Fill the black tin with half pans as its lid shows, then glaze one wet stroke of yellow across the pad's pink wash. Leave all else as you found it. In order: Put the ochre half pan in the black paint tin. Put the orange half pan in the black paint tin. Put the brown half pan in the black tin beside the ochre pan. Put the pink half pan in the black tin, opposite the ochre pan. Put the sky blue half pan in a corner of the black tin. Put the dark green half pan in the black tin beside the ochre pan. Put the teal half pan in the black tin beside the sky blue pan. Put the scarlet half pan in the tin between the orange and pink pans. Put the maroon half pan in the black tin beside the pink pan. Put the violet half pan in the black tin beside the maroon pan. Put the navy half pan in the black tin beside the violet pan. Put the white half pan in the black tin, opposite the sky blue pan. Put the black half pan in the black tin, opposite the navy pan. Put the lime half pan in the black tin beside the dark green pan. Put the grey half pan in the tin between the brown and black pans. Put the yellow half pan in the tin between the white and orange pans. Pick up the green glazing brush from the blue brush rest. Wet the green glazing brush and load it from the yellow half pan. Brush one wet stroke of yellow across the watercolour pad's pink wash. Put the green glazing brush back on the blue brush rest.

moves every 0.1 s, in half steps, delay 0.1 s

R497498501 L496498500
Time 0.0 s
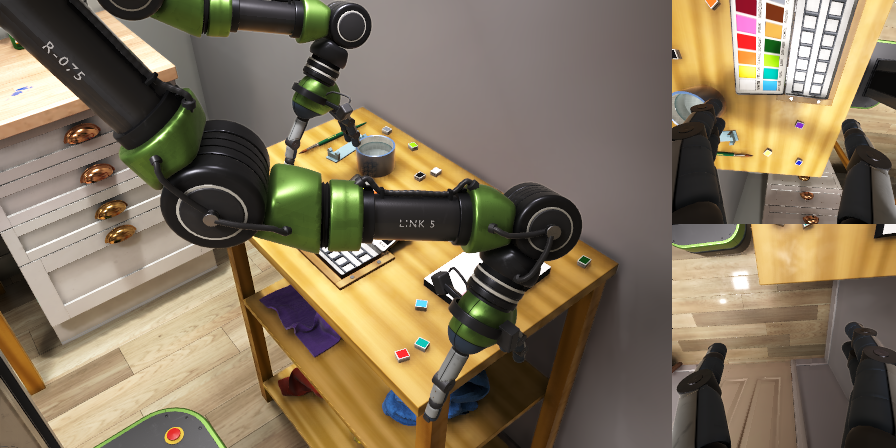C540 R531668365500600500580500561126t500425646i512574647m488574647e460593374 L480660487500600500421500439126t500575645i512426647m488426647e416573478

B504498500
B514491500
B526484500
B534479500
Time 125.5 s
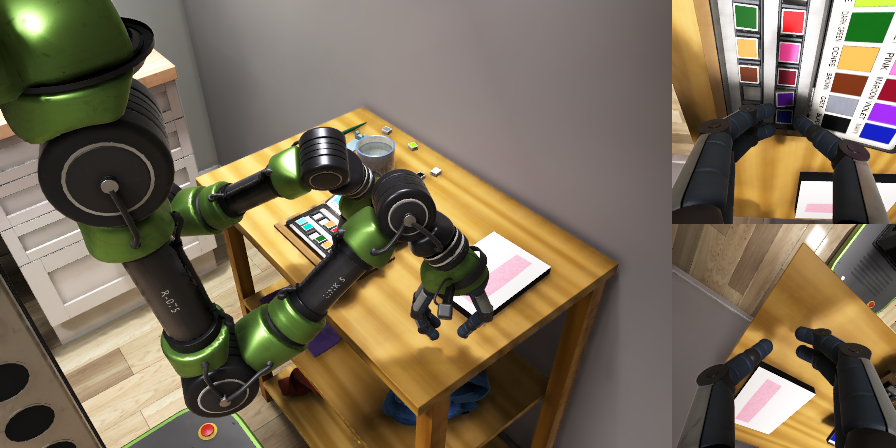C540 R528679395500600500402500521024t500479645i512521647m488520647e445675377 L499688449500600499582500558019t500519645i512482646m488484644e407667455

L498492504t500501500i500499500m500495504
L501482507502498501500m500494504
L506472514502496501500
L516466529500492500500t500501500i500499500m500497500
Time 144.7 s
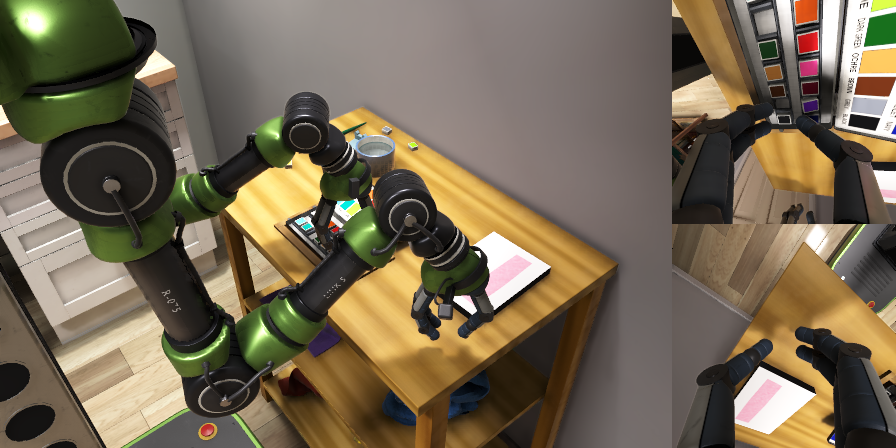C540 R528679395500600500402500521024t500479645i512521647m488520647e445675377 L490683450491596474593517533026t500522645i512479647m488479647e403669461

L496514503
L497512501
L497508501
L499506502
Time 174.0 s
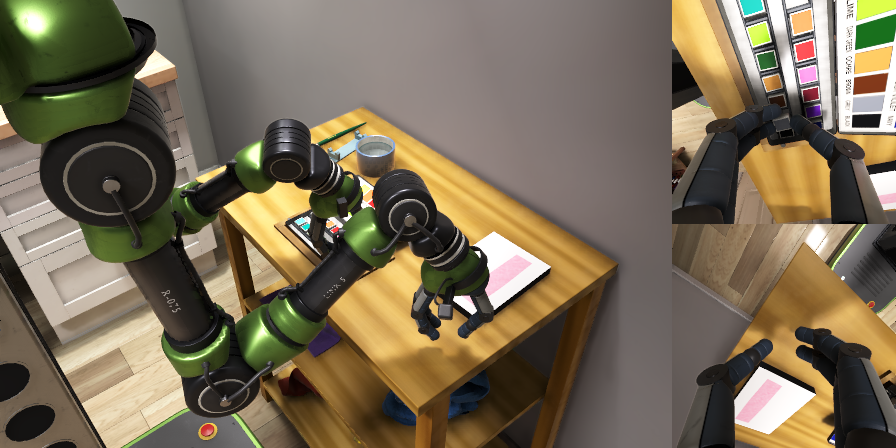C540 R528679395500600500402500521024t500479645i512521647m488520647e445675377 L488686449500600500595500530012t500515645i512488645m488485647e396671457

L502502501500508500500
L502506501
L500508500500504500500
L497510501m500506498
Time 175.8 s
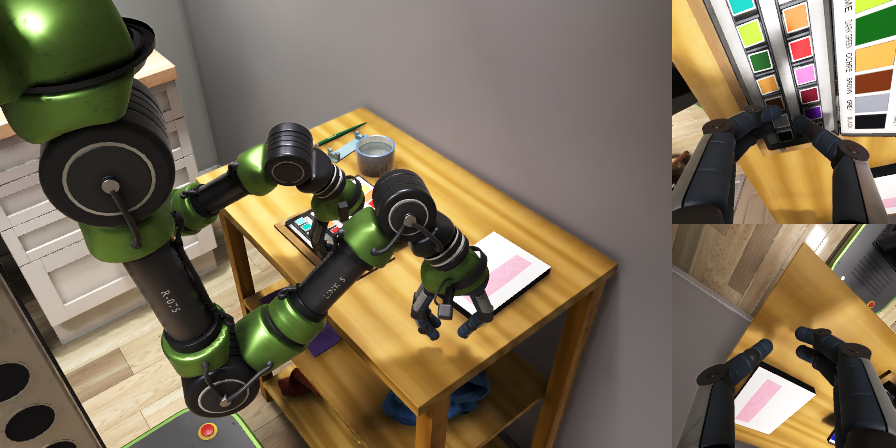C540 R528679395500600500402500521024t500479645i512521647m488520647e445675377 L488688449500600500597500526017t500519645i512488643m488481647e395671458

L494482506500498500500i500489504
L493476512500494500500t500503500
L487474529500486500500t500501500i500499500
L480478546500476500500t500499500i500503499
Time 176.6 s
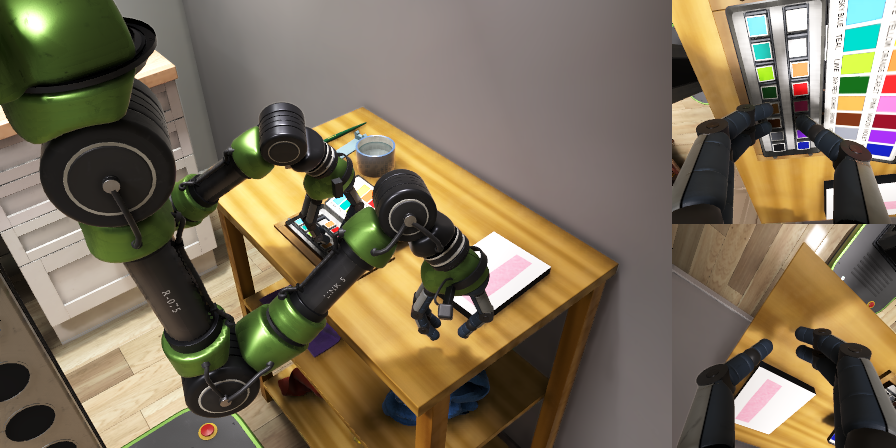C540 R528679395500600500402500521024t500479645i512521647m488520647e445675377 L483683462500600500589500546025t500521646i512480646m488480646e394672460

L466498586502456501500
L466500586502456501500i500499500
L467500584502456501500
L466500586500456500500
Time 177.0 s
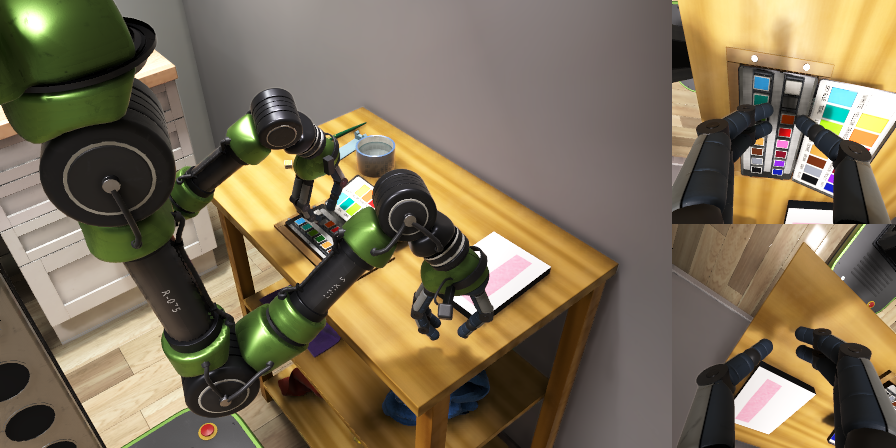C540 R528679395500600500402500521024t500479645i512521647m488520647e445675377 L478683477500600500573500568025t500521646i512480646m488480646e391672463

L467502584500456500500
L466502586502456501500
L467502584502456501500
L466502586502456501500
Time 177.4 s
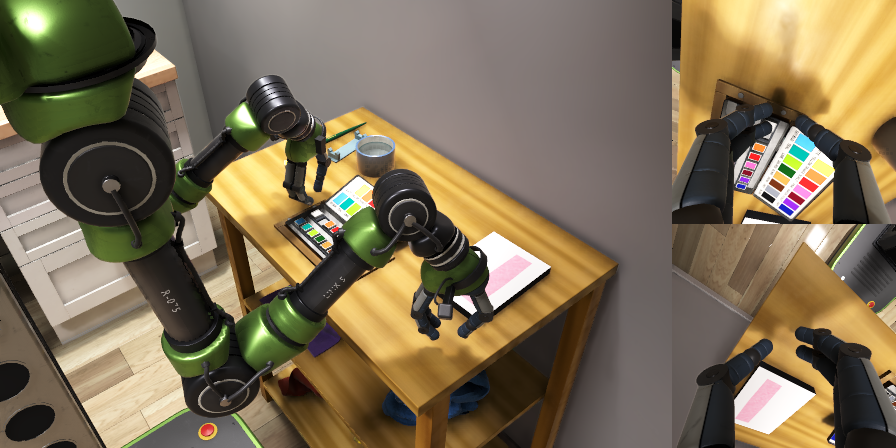C540 R528679395500600500402500521024t500479645i512521647m488520647e445675377 L473683490500600499555501583025t500521646i512479646m488480646e390673465

L467502584503456499500
L467502584503456499500
L467502584500456500500
L466502586500458500500
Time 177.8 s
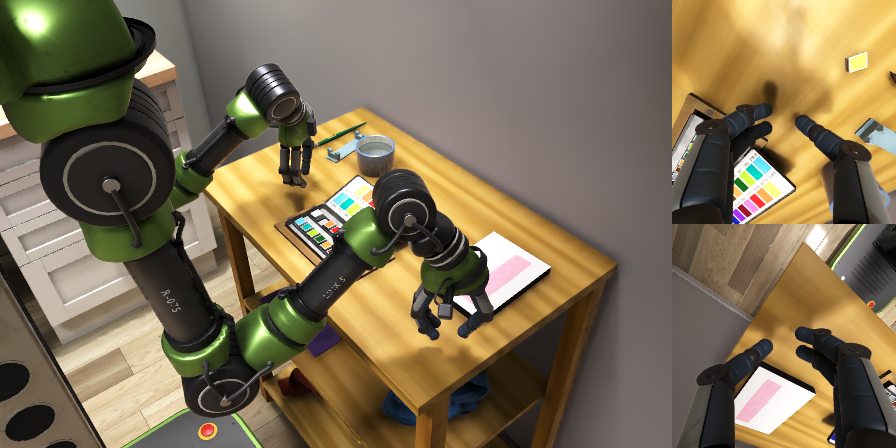C540 R528679395500600500402500521024t500479645i512521647m488520647e445675377 L467684507500600500528500596025t500521646i512479646m488480646e391672469

L466502586500458500500
L466504581502458501500
L472506566502464501500
L481508549502474501500
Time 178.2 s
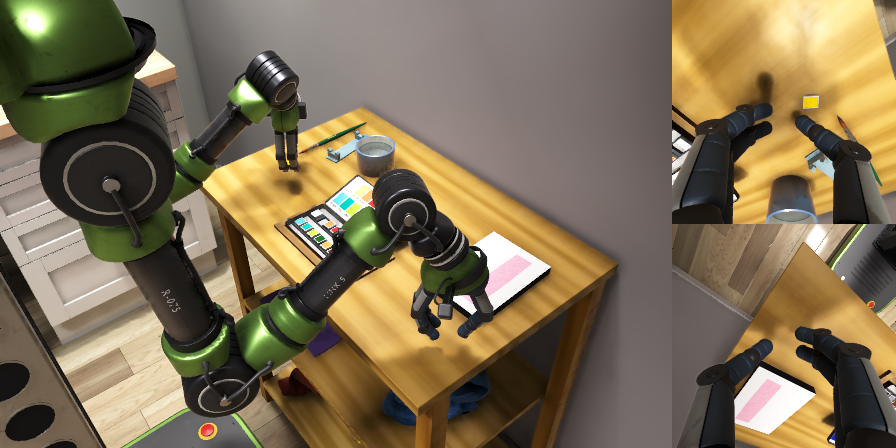C540 R528679395500600500402500521024t500479645i512521647m488520647e445675377 L461685522500600499503501600025t500521646i512479646m488480646e392671473

L488510527
L493510512
L496508503500498500500
L498506499
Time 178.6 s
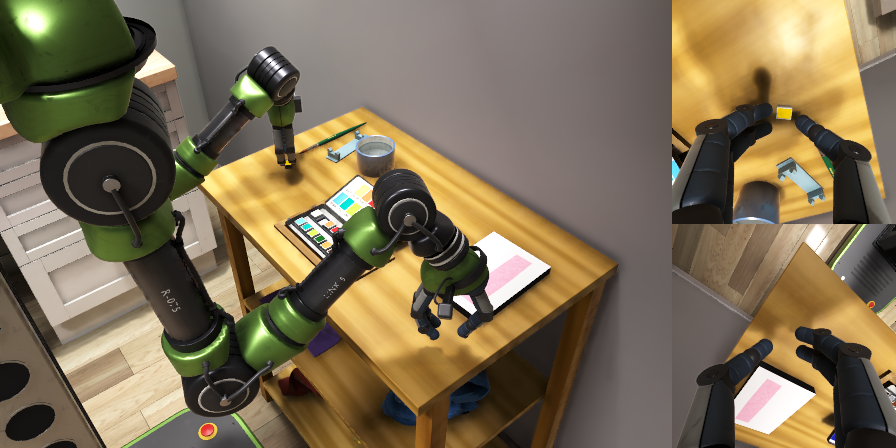C540 R528679395500600500402500521024t500479645i512521647m488520647e445675377 L459687527500600500494500600025t500521646i512479646m488480646e392671474

hold
hold
hold
hold
hold
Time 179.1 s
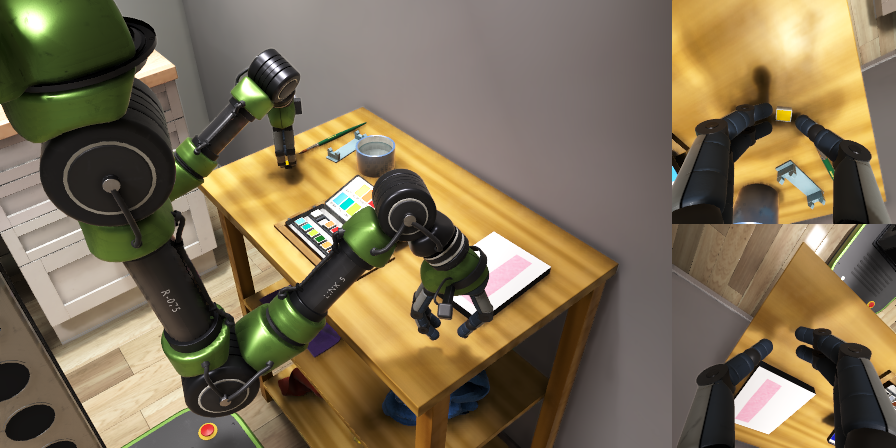C540 R528679395500600500402500521024t500479645i512521647m488520647e445675377 L459687526500600500494500600025t500521646i512479646m488480646e392671474

L498508499
L498514499
L499518497
L498516499t500496500i500504500m500503500
L498512499t500495500m500504500
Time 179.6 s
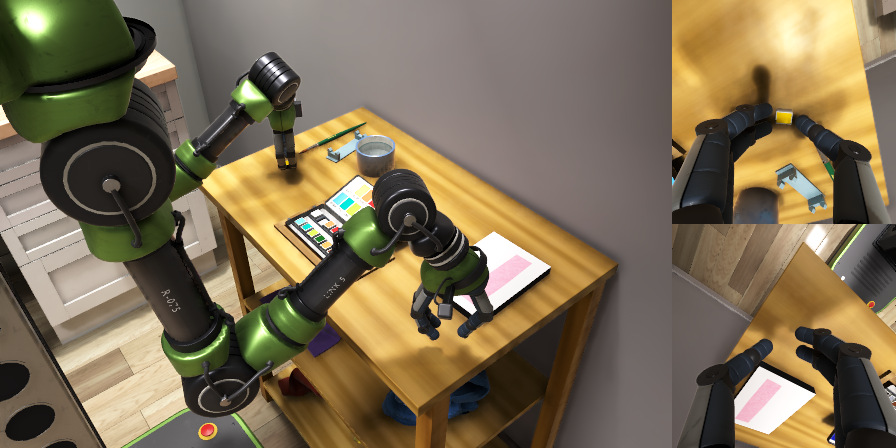C540 R528679395500600500402500521024t500479645i512521647m488520647e445675377 L459690526500600500494500600025t500521646i512479646m488480646e391672474

Lt500495500i500505500m500504500
Lt500495500i500505500m500504500
Lt500499499i500501500m500500501
Lt500495498i500502499m500502499
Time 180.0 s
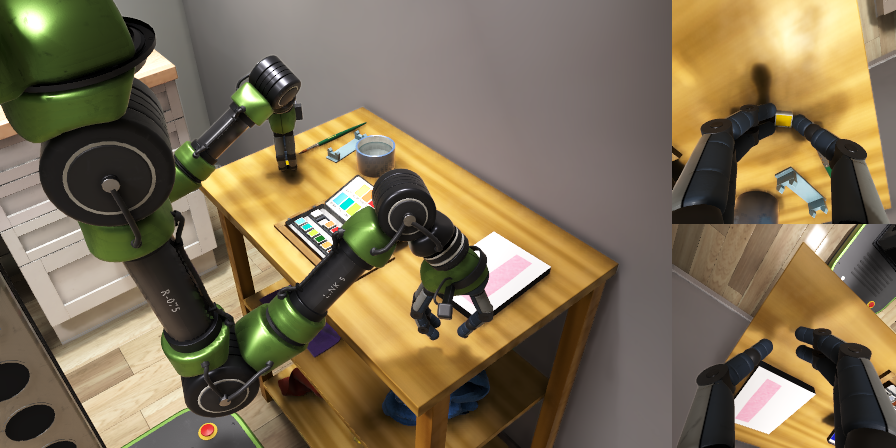C540 R528679395500600500402500521024t500479645i512521647m488520647e445675377 L459691527500600500494500600016t500517646i512484647m488484647e391672473

hold
L498502499i500503499m500503499
L498500499
L498494499
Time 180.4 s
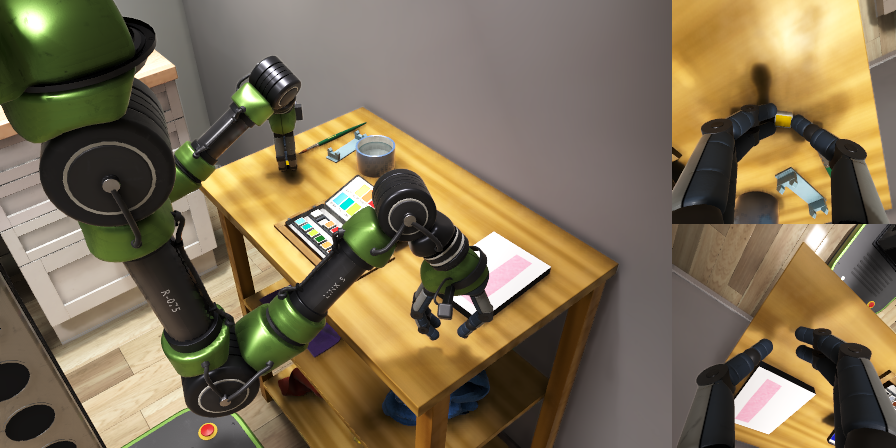C540 R528679395500600500402500521024t500479645i512521647m488520647e445675377 L459691526500600500494500600015t500516645i512484646m488484646e391672473

L499486497500502500500
L501476494500504500500
L502472488500508500500
L509476471500516500500
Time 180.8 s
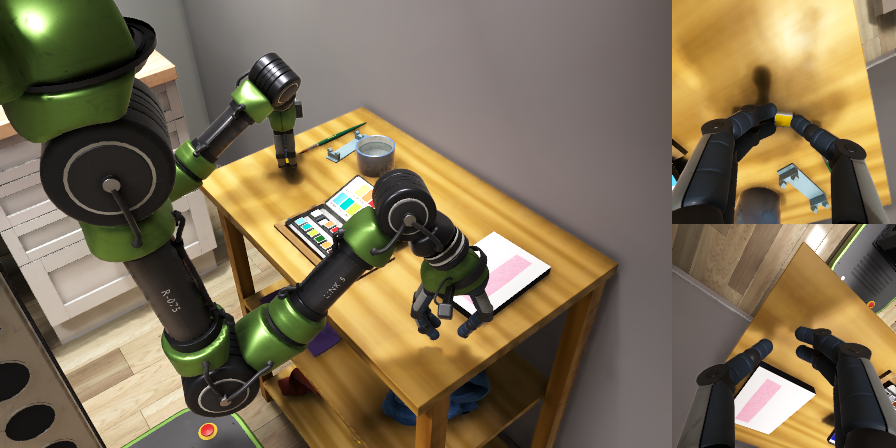C540 R528679395500600500402500521024t500479645i512521647m488520647e445675377 L460688525500600500496500600015t500516645i512484646m488484646e392672474

L515482454500526500500
L524488438500534500500
L527490428500540500500
L528492422500544500500
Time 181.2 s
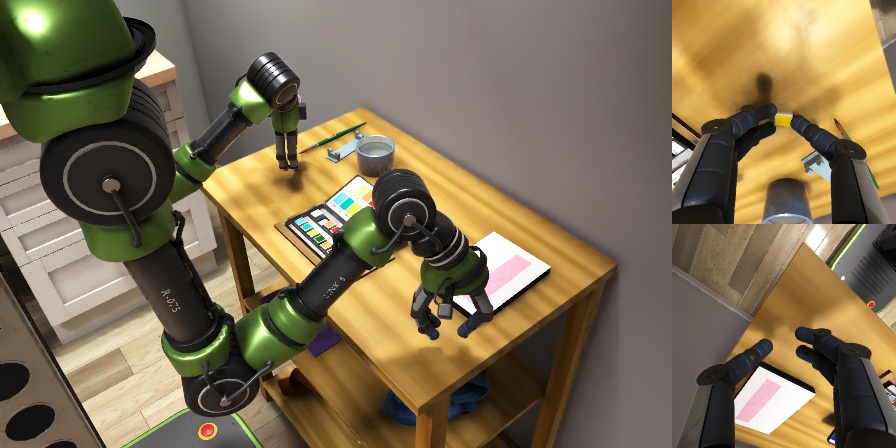C540 R528679395500600500402500521024t500479645i512521647m488520647e445675377 L464685516500600500514500599015t500516645i512484646m488484646e391672471

L529494420500546500500
L529494420499546497500
L528492422498544499500
L528492422498544499500
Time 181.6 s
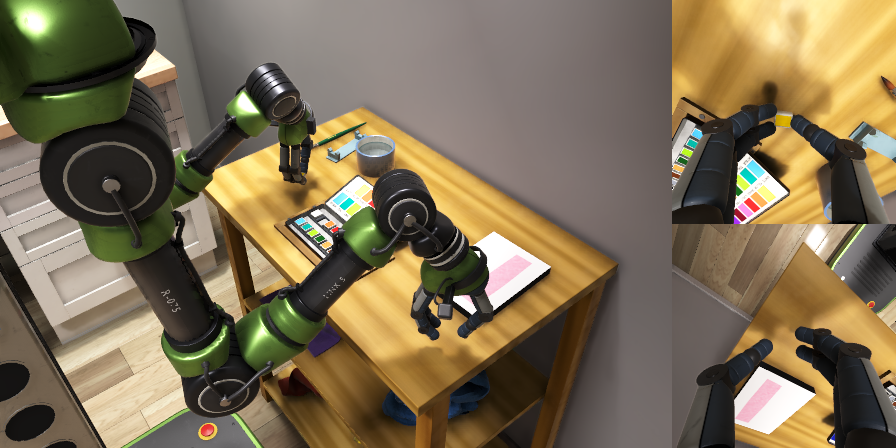C540 R528679395500600500402500521024t500479645i512521647m488520647e445675377 L469684502500600500541500591015t500516645i512484646m488484646e390673468

L530492423498544499500
L530494423498544499500
L528494422498544499500
L528496422500544500500
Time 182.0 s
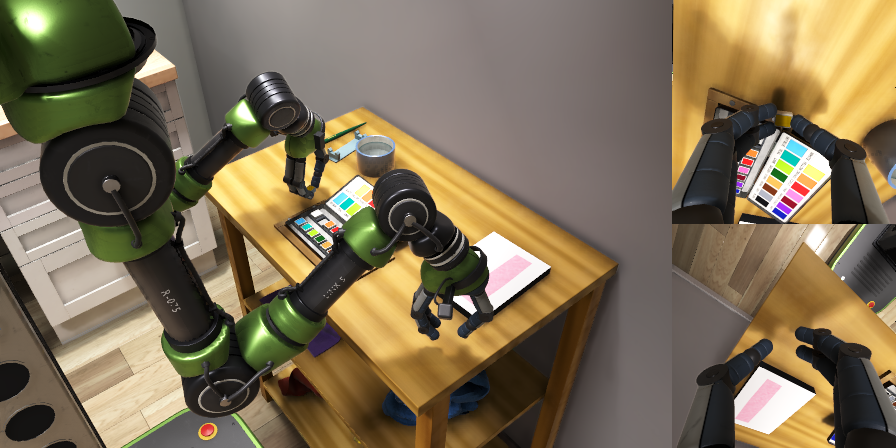C540 R528679395500600500402500521024t500479645i512521647m488520647e445675377 L474683489500600500563500577015t500516645i512484646m488484646e391673465

L526500425500544500500
L522508437498538499500
L515512454498528499500
L508514472498516499500
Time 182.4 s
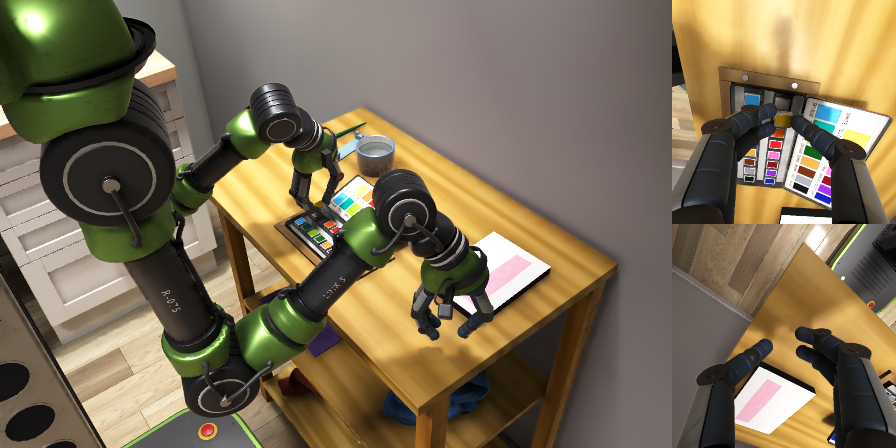C540 R528679395500600500402500521024t500479645i512521647m488520647e445675377 L479684477499600500580500560015t500516645i512484646m488484646e391673463

L502512488
L499510497
hold
L497504501
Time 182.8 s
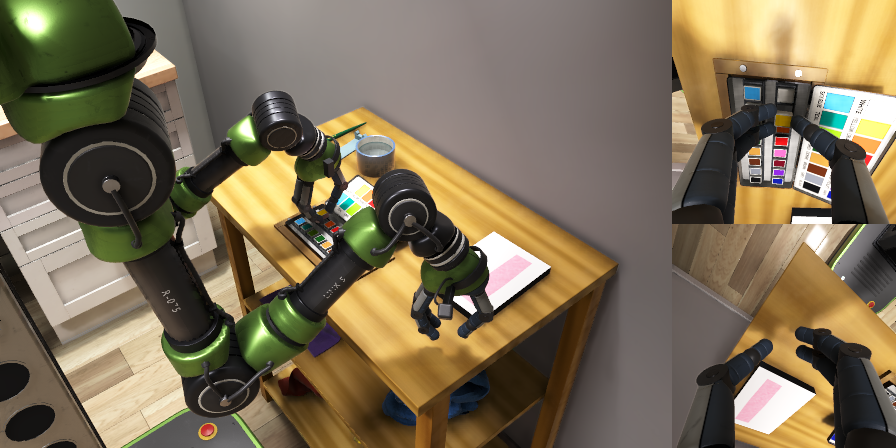C540 R528679395500600500402500521024t500479645i512521647m488520647e445675377 L479686476500600500582500558015t500516645i512484646m488484646e390673463

hold
hold
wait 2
L497502501501494498500
L499506502501490498500
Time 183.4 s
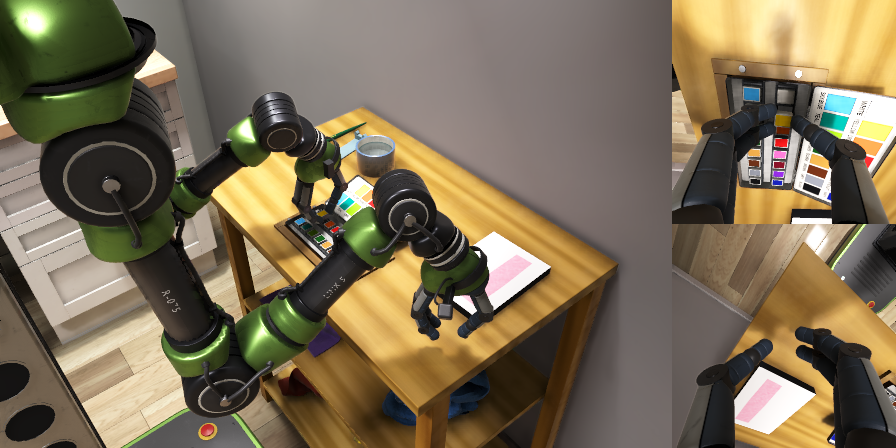C540 R528679395500600500402500521024t500479645i512521647m488520647e445675377 L479687476500600500581500558015t500516645i512484646m488484646e390673463

L497508501
L497508501500496500500
L497506501
L497504501t500498500m500502499
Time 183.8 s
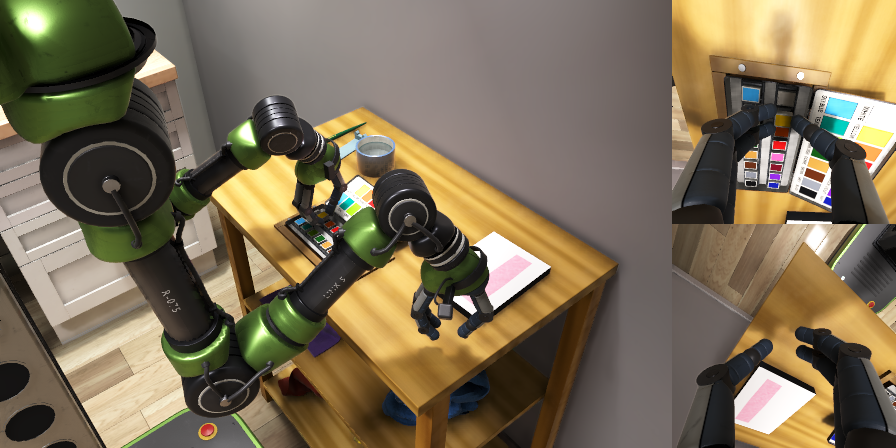C540 R528679395500600500402500521024t500479645i512521647m488520647e445675377 L479688476500600500579500562015t500516645i512484646m488484646e389673463

L497502501t500499500i500501500m500501500
L498502499t500501500i500499500m500499500
Lt500502500i500497500m500497500
hold
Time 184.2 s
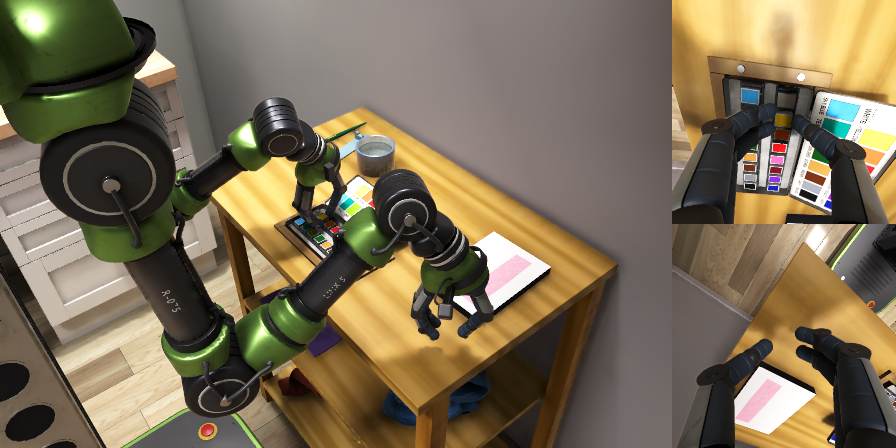C540 R528679395500600500402500521024t500479645i512521647m488520647e445675377 L479689476500600500579500562016t500517645i512483647m488484646e389673463

Lt500502500
hold
Lt500502500
Lt500502500
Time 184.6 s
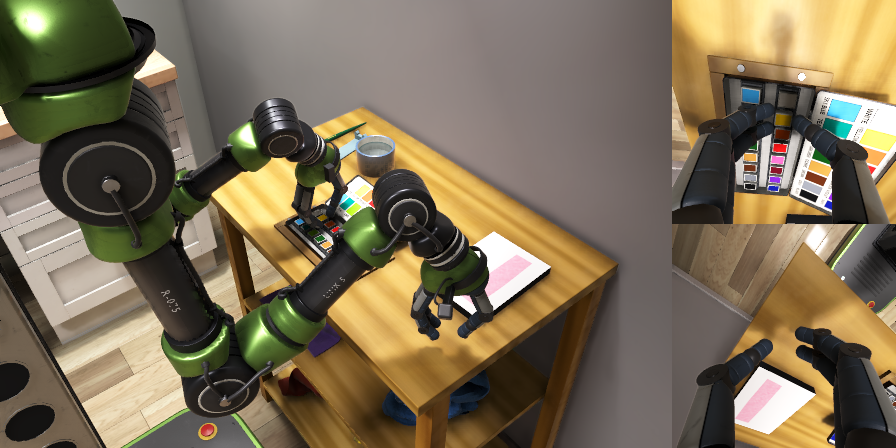C540 R528679395500600500402500521024t500479645i512521647m488520647e445675377 L479689476500600500579500562020t500518645i512481646m488481646e389673463

Lt500502500
hold
Lt500502500
L499498502
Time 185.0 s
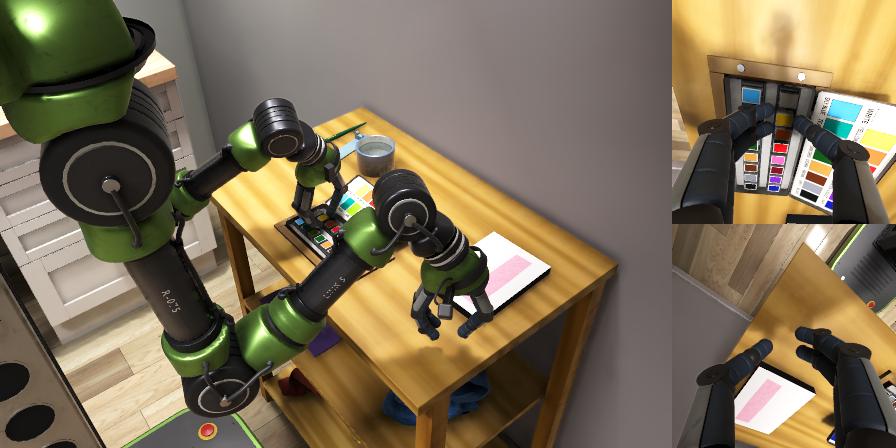C540 R528679395500600500402500521024t500479645i512521647m488520647e445675377 L479689476500600500579500562020t500518645i512481646m488481646e389673463

L501496503
L503494504
L503492504t500502501
L503494504
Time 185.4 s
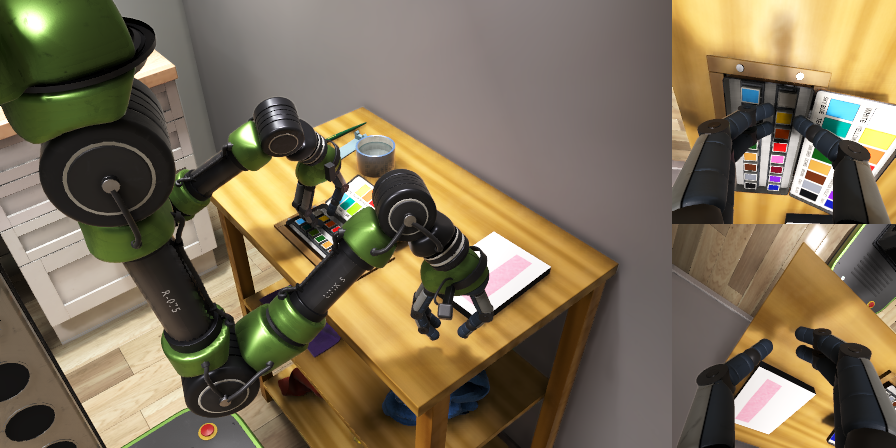C540 R528679395500600500402500521024t500479645i512521647m488520647e445675377 L480688476500600500579500562020t500519644i512481646m488481646e390673463

L503496504t500502501
L503498504
L503498504
L503500504
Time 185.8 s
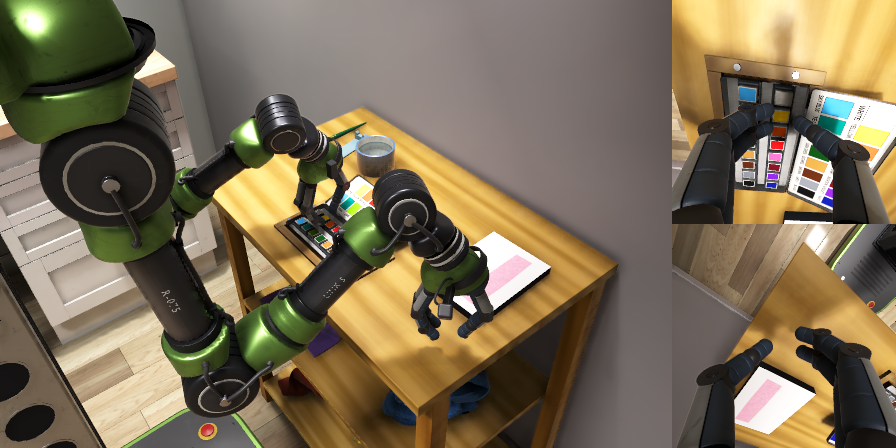C540 R528679395500600500402500521024t500479645i512521647m488520647e445675377 L481688477500600500579500562020t500518645i512481646m488481646e391673463

hold
Lt500504501
hold
Lt500505502
hold
L499496502t500506502
L499490502t500507502
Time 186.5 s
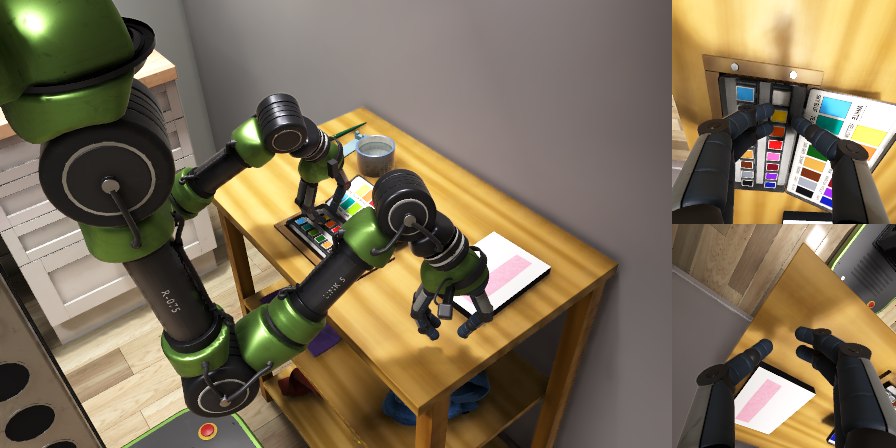C540 R528679395500600500402500521024t500479645i512521647m488520647e445675377 L481687477500600500579500562019t500517644i512481646m488481646e391673463

L499482502t500514502i500494500m500494500
L498472499t500512501m500493500
L496460498t500505499
L496450498t500499499
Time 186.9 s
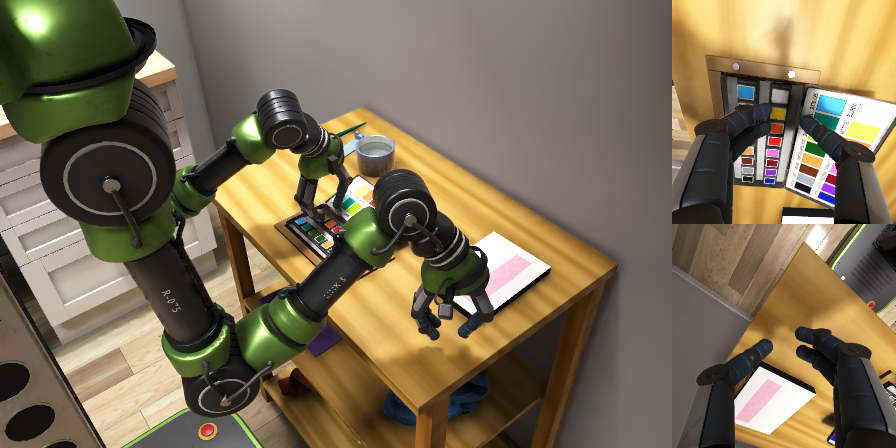C540 R528679395500600500402500521024t500479645i512521647m488520647e445675377 L481685477500600500579500562034t500528646i512477646m488477646e392672463

L496456500t500497499
Li500499500
hold
Lt500499500
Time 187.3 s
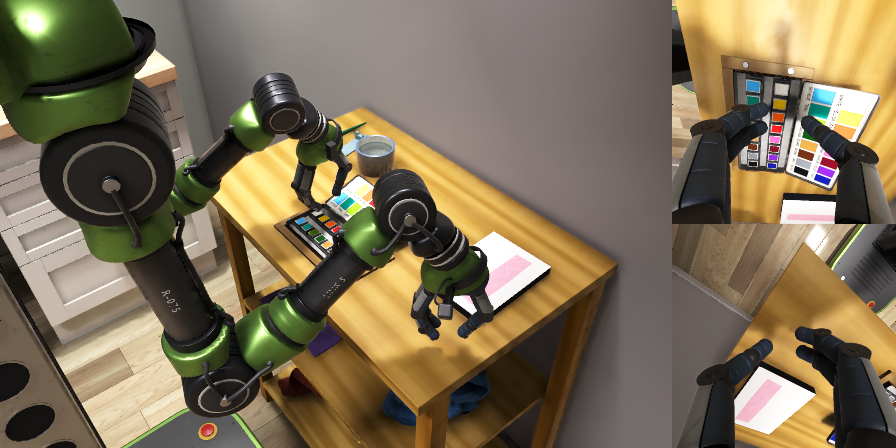C540 R528679395500600500402500521024t500479645i512521647m488520647e445675377 L481678477500600500579500562036t500527645i512475646m488474646e396671463

L498498499
hold
Lt500503501i500497501m500497501
Lt500516504i500484504m500485504
Lt500528504i500470504m500470504
Lt500541499i500459499m500459499
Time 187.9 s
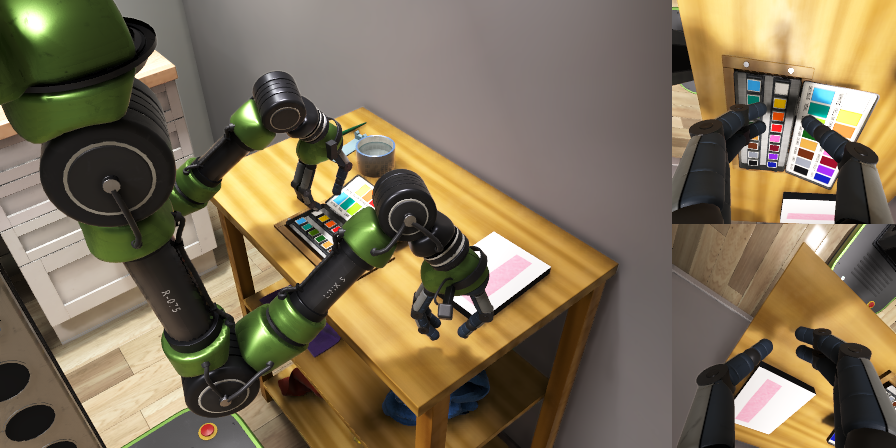C540 R528679395500600500402500521024t500479645i512521647m488520647e445675377 L481678477500600500579500562053t500536648i512465649m488466649e396671463

Li500470497
Lt500521496i500480496m500479496
hold
Lm500496499
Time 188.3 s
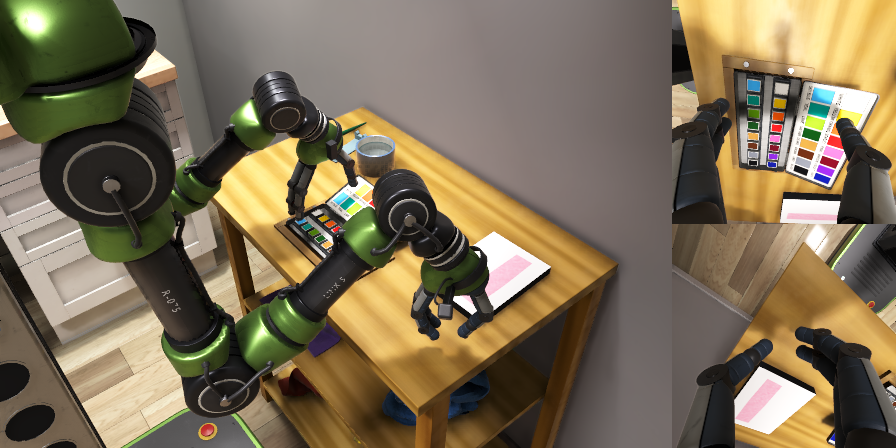C540 R528679395500600500402500521024t500479645i512521647m488520647e445675377 L481678477500600500579500562126t500573646i512429648m488428647e396671463

Lt500500499
R498496492500504500500 L497500510498494499500t500491500i500508500m500509500
R496492482501508498500 L499502524496484498500t500488500i500511500m500512500
R493486462501514498500 L499502540493472496500t500488500i500510499m500511499
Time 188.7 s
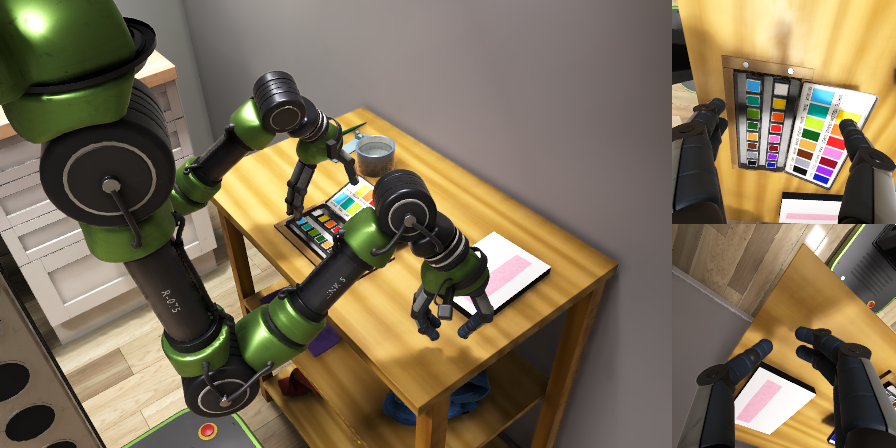C540 R528679394500600500403500523024t500479645i512521647m488520647e445675377 L481678478501600499577500564116t500567646i512434648m488434647e396671464

R491480445500518500500 L500504555491462495500t500489500i500509499m500510499
R487472425500526500500 L499504561489458494500t500489500i500510500m500511500
R487466409500532500500 L500504564489456492500t500489500i500511500m500512500
R487464405498534499500 L500506564489456492500t500489500i500511500m500512500
